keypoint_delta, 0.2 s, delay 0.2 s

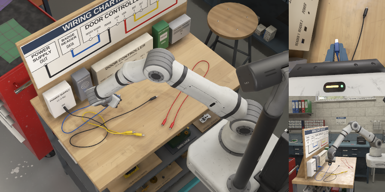R -168 1439 1018, 28 80 53, 78 13 -61, 12. Base. Camera 1517, -2 81 58, 100 3 0

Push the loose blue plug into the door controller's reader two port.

R545443532440520471423523489 B500500500
